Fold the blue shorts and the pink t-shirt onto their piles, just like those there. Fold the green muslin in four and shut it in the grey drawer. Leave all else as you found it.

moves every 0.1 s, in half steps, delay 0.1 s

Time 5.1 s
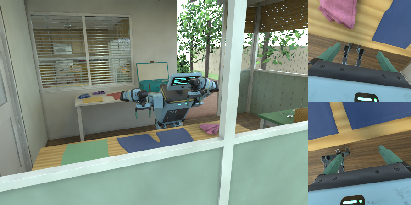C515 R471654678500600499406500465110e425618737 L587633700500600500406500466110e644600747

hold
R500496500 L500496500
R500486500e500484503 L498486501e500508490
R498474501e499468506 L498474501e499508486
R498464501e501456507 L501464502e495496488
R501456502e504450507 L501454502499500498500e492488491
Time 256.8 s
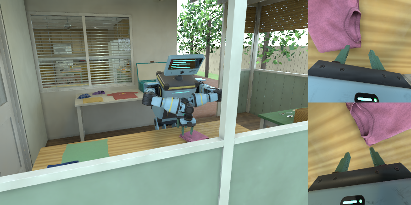C515 R560666615499600509599500512059e486596623 L556666651491599487401490488059e638601671

R502486499502528496500e488488502 L541486513499528498500
R501490502502528496503e486496501 L537490511499528498503
R501496502502530496500e488496502 L535496508499528498500
R504498502502530496500 L535498505497528500500
R505498503502530496500 L538498500496532498500
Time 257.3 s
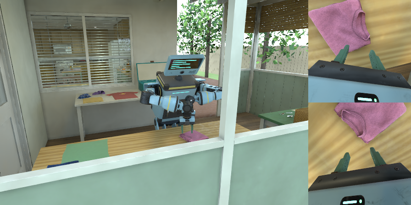C515 R560663615506599509599495484062e483593624 L566663654489599489402490515062e649600676

R508500506505532496503 L540500498496534498504
R509498508505534496500 L541498493494534499500
R510498510505536496500 L544498490496534501500e537494526
R512498511505536496500 L545498489496536501500
R510498512507536496504 L544498487494536499503
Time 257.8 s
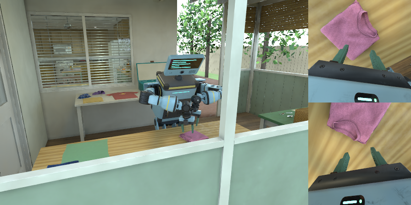C515 R562663617513599510588493453065e481594624 L578663652485598488412492546066e660599684

R512498511507536496500 L543500486494536499500
R512500511506536498500 L541500484493536501500
R512500511506534498500 L541498484494536502500
R510498512506532498503 L540498483496534501503
R510498512506532498500 L536500484496530501500
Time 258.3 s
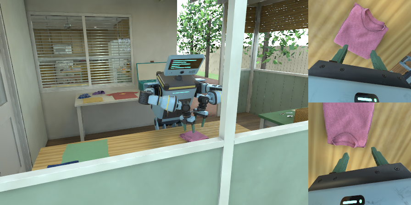C515 R566662620519598511567495426072e480594624 L590662648480597489433494574072e669600692

R510498510506530498500 L533500486496528501500
R509500508504526499500 L531500487496526501500
R509500508503522497504 L527500488496522501504e511496514
R506500508503516497500 L521500491497518500500
R502500506503512500500 L518498493497514500500
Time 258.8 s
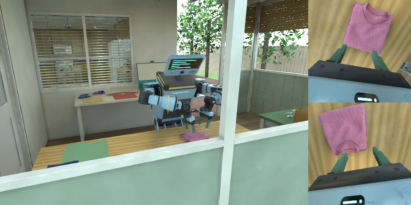C515 R568662622524597509547497412076e480594624 L598662644476597491453497588076e673601696

R503500503503508500500
L503500500500502500500
hold
hold
R502508496501500502500 L501508492503500500500
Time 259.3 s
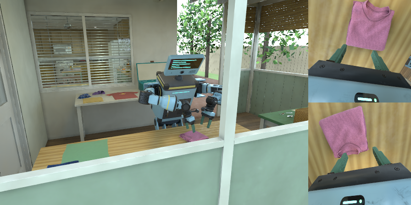C515 R569662623524597509542498409076e480594624 L600662644476597491458498591076e674601697

R506518492504500502497 L504518483504500502497
R511528488507500502500 L505528478507500502500
R513530487508502504500e530514496 L506530472508500504500
R514532486509502505500 L506534469508502504500
R516534485509502505500 L506536469508502504500
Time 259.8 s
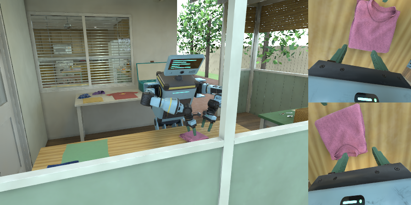C515 R572669620521596516541506409073e486598623 L601669637473596498459491591073e670606693

R513536487508500504500 L506534472508500504500
R511534488508500504497 L505534475505500503497
R509532492505502503500 L503532482
R506528495 L503528487501500502500
R502524496500500500500 L502524493
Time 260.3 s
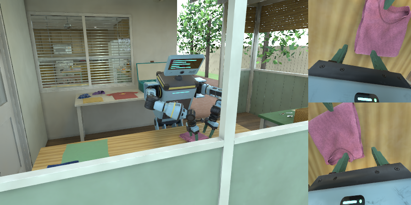C515 R574678617518596521540513409070e493604623 L602678632470595503460485590070e666612690

R502522499 L500522497e495504497
R501522502 L500520500
R500520500 L501520502500500500500
R500520500 L501520502
R500516500 L500516500
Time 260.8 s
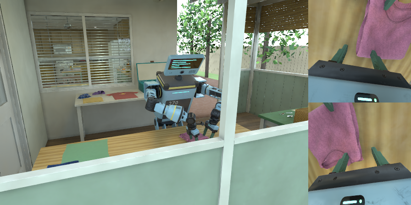C515 R575684617518596522540513409070e494608623 L602684631470595503460485590070e665614689

R500512500 L500512500
R500508500 L500510500
R500506500 L500506500
hold
hold
